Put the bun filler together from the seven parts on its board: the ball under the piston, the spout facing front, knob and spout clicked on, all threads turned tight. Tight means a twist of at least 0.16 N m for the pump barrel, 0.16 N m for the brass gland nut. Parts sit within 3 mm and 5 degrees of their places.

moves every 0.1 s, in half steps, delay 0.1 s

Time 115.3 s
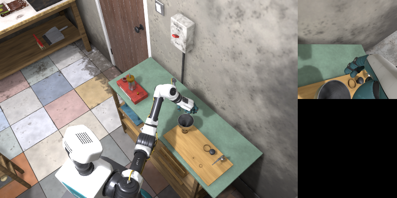C553 R533814460500600500599500486070t515504624i524589625m506589625r490540566l478539560e472803403

hold
hold
R515502479503494501500t500507500i500493500m500493500
R532508460508488502500t500512500i500488500m500488500
R552514438513482502500i500488500m500488500
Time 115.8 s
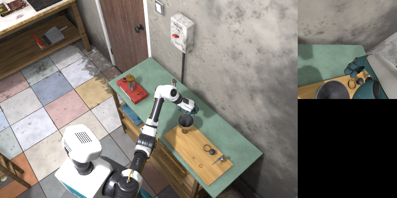C553 R535815458500600501599500489063t515507625i524585625m506586625r490540566l478539560e473805402

R564516424514476503500t500509500i500495500m500495500
R571520417515474505500t500503500i500496500m500495500
R573520416516474504500t500503500
R571520417516474504500t501501500m500498500
R571520417515474502500t501508499i500495499m500496499r500501499l501501498
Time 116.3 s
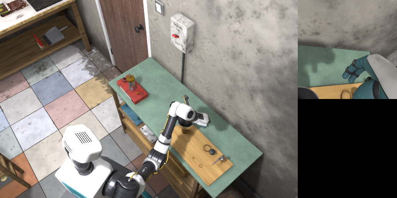C553 R552820439495599514599504510042t515518625i524575626m506575625r490540566l478539560e486821386

R573520416515474502500t500501500i500499500m501500500r500500501l501500500
R573520416516474504500i500501500r500500501
R571518417516474504500m500501500
R571520417516474504500
R571520417516474504500
